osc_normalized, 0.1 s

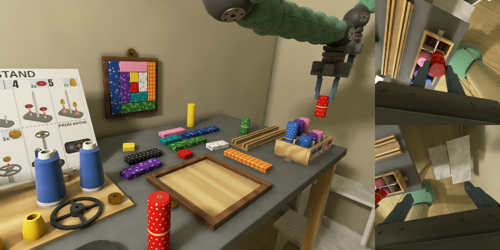R 545 -457 288, 0 0 -100, 0 -100 0, 110. L 516 -203 203, 0 0 -100, -98 -19 0, 34. Base. Camera 232 692 317, 72 -63 -29, -65 -76 5

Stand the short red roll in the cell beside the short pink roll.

[0.000, 0.000, 0.000, 0.000, 0.000, 0.000, -1.00, -0.023, -0.013, -0.080, 0.000, 0.000, 0.000, 0.53, 0.000, 0.000, 0.000]
